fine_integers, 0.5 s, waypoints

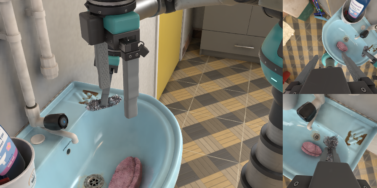R 366 -320 886, 23 2 -97, -42 -90 -11, 15. L 461 -38 1099, 0 0 -100, 0 -100 0, 80. Camera 628 317 1365, -42 -71 -56, -86 51 0
36565,-32005,88555,-29796,6819,-3377,1450,46102,-3803,109901,31411,-2,0,8000

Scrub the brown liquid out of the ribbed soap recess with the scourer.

34123,-40267,87852,-28576,14236,-2754,1061,46112,-3805,109901,31413,-3,5,8000
